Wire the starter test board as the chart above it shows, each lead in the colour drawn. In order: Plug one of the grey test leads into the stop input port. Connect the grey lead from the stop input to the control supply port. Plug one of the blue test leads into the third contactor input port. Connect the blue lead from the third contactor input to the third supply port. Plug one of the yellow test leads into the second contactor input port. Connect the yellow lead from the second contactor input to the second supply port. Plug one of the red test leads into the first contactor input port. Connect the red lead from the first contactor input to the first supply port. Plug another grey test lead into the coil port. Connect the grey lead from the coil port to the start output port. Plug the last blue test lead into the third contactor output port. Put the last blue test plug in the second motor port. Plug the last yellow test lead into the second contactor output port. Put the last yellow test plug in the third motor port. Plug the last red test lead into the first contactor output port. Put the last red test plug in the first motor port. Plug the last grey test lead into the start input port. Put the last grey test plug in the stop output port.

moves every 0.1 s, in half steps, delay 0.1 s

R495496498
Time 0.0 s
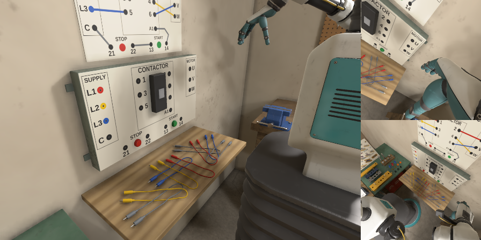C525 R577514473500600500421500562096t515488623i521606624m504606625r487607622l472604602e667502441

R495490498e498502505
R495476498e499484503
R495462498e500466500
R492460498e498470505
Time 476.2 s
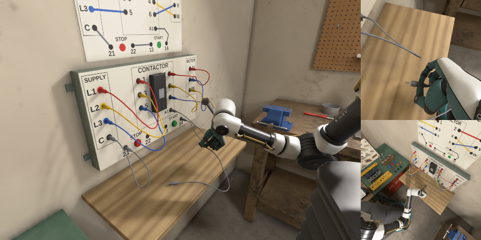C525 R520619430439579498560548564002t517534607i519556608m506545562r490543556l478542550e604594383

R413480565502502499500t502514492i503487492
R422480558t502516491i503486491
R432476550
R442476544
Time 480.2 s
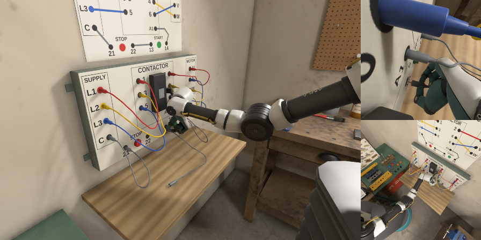C525 R485614457440580498560547565002t517534606i518556608m506545562r490543556l478542550e561570388

Rt503514492i503487492
Rt504516492i503486491
Ri503485491
R499486498
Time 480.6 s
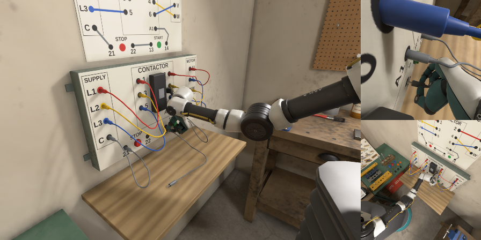C525 R485614457440580498560547565001t517534606i519556608m506545562r490543556l478542550e560570388

R497474499
R494472501
R493480504
R491488505
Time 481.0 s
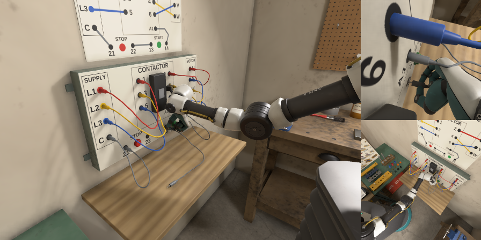C525 R485612458440580498560547565001t517534607i519556608m506545562r490543556l478542550e560569389

R491492505
R493492504
hold
hold
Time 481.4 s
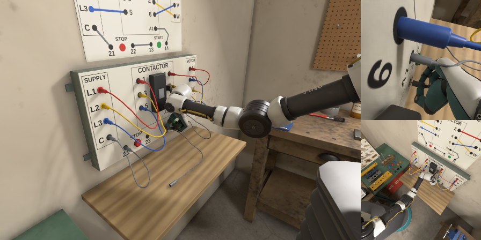C525 R484612458440580498560547565001t517534607i519556608m506545562r490543556l478542550e559567389

hold
R494490501
hold
Rt503514492i502487492
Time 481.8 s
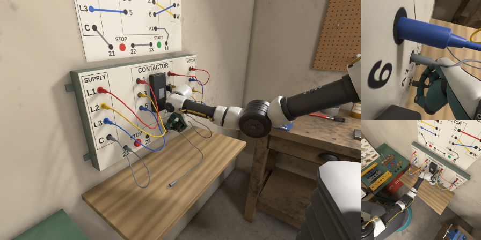C525 R484611458440580498560547565001t517534607i519556608m506545562r490543556l478542550e559567389

R496492500t502506497i501494497
R497492499t500499500i500501500
R501492497t500497500i499502500
R503494494t500495501i499504499
R511498487i500503500
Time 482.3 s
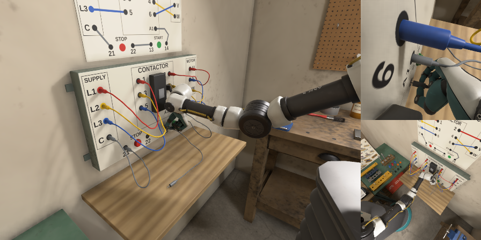C525 R484611458440580498560547565003t516533607i519558608m506545562r490543556l478542550e559568389

R516502479t500499500i500502500
R517502481t501502499i500502500m500499505r500498504l500498504
R509498488m500498507l500499503
Rm500498508r500498507l501498505
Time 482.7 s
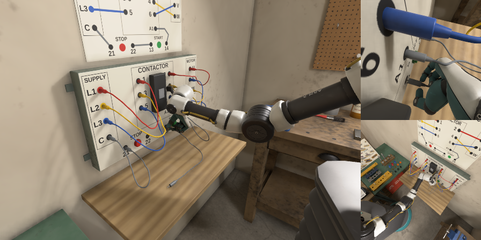C525 R486612456440580498560547565008t517530607i519561608m506544563r490543557l478541551e562572388

Rt501504500i500497500m500500508r500499507l501499506
Rt500505500i500495500r500499506
Ri500495500
Ri500495500
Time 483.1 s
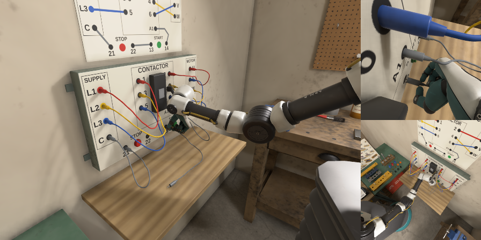C525 R486612456440580498560547565002t518534607i519559608m506543574r490540565l479539558e562572388

Rt500499500i500499500
Rt501501498i501496498m500500499r500500499
Rt501505497i501494497m500500497r500500497l500500497
Ri501494497l501500497
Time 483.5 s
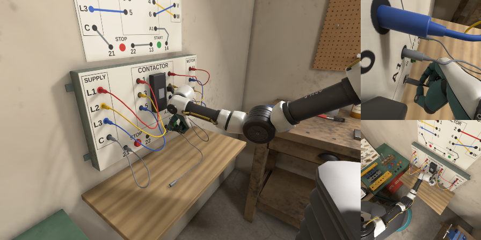C525 R486612455440580498560547565000t517535606i519557608m506543574r490540566l479539559e562572388

Ri501494497m500500497r500500497
R498496501i501495498m500500497r500500497l501501498
R493496504t501505498m500500497r500500497l500500498
R490496506i501495498m500500497r500500497l500500498
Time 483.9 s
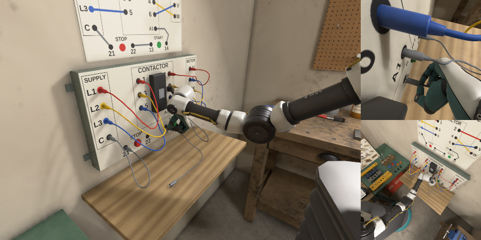C525 R486612456440580498560547565000t517536606i519554607m506543570r490540562l479540556e562572388

R484494509t501507497i501494497m500500497r500500497l500500498
R481494511t502508496i501492496m500500497l500501498
R479494512t503509496i502491495m500500497r500501498l500501498
R478494510t504510496i502490495r500501498
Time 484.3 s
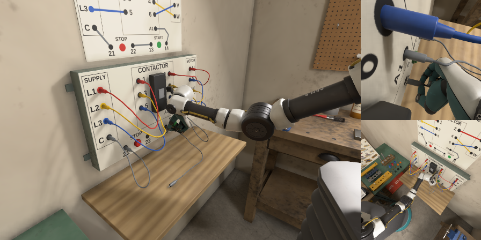C525 R486612456441580498561547564000t515537605i519555607m506543566r490540559l479540553e560569388

Rt504511495i502489494m500501498l500501499
Rr500501499l500501499
Rm500501499
Rr499501499
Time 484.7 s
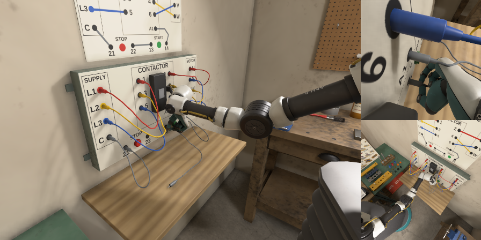C525 R484612457440580498560547565000t513537604i520555608m506544563r490541557l478541551e558567388

hold
hold
Rr500502499
Rt506510496r500501500
